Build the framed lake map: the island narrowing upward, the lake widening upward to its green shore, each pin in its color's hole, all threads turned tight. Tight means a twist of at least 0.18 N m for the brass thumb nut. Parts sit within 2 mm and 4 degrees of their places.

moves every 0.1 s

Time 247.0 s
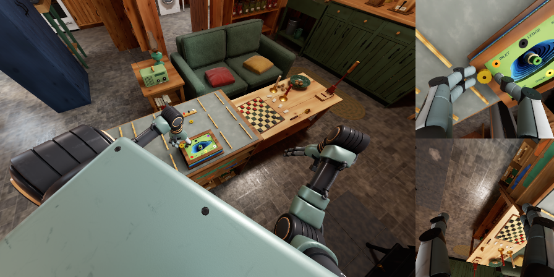C558 R603646307508599513415500552126t500425646i512574647m488574647e560621238 L460668339500600499598500480033t500526646i512476647m488476646e405615281 E532558

L500499499501496500500
L500499499501478500500
L500499499500458500500
L500499499500446500500
L500499499500447500500
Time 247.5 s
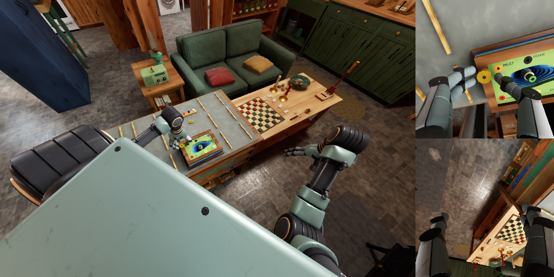C558 R603646307508599513415500552126t500425646i512574647m488574647e560621238 L460668339500600500596500528033t500526646i512476647m488476646e405615281 E532558

L500499498500466500500
L500499498500486500500
hold
L500499499
Lt500496500i500504500m500503500
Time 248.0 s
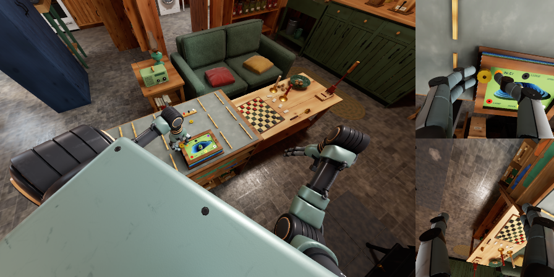C558 R603646307508599513415500552126t500425646i512574647m488574647e560621238 L460668338500600500583500556033t500526646i512476647m488476646e405615281 E532558

Lt500495500i500505500m500504500
Lt500495500i500505500
Lt500495500i500505500m500504500
Lt500495500i500505500m500504500
Lt500499500i500505500m500504500
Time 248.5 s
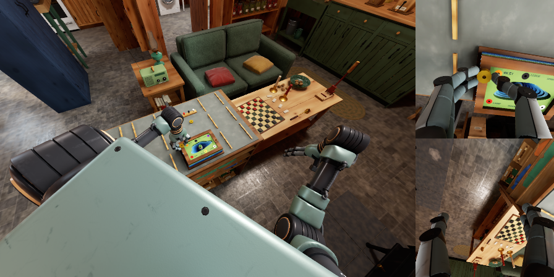C558 R603646307508599513415500552126t500425646i512574647m488574647e560621238 L460668339500600500583500556020t500519646i512482647m488482646e405615281 E532558

Li500502500m500504501
Li500500499m500504500
Lm500505500
Lt500498499i500502499m500501499
Lt500493498i500506499m500503499
Lt500491497i500508498m500505498
L500499499500504500500i500507498m500506498
L500499499500522500500
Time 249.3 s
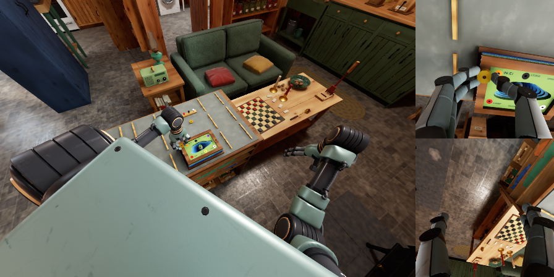C558 R603646307508599513415500552126t500425646i512574647m488574647e560621238 L460668338500600500584500554017t500519645i512484647m488485646e405615281 E532558

L500499499500542500500
L500499499500554500500t500492497
L500499499500557500500i500507498m500506498
L500499499500557500500
L500498499500557500500t500491497
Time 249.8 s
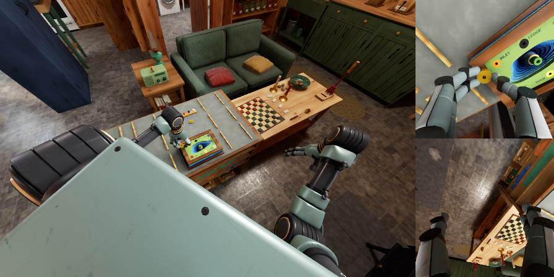C558 R603646307508599513415500552126t500425646i512574647m488574647e560621238 L460668338500600499596500472017t500519645i512484647m488485646e405615281 E532558

L500498499500557500500
L500499499500556499500i500508498
L501499499500556499500m500507498
L501499499500557500500i500508497
L501498499501557500500
